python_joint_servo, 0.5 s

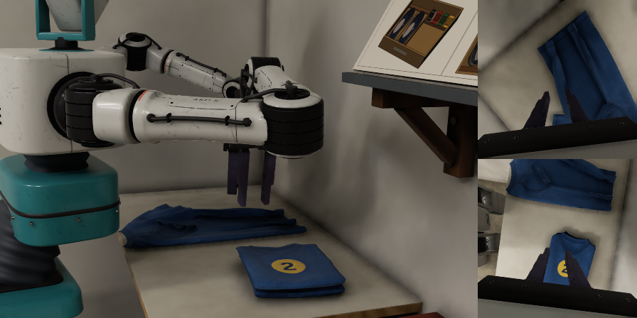R joints 90 52 -80 121 -84 89 -8, 392 -161 158, 4 17 -99, 98 -22 0, 38. L joints 106 23 -117 83 101 -77 19, 532 163 89, 4 14 -99, -59 -80 -14, 39. Torso joints 338. Base. Camera -223 -1137 489, 50 84 -21, 86 -51 2
right.servo_j([1.567, 0.908, -1.391, 2.105, -1.460, 1.553, -0.144])
right.gripper.move(0.038)
left.servo_j([1.844, 0.400, -2.043, 1.440, 1.762, -1.347, 0.328])
left.gripper.move(0.039)
torso.move(0.338)
base.move(0.000, 0.000, 0.000)

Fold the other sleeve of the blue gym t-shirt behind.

left.servo_j([1.874, 0.473, -2.073, 1.553, 1.749, -1.426, 0.228])
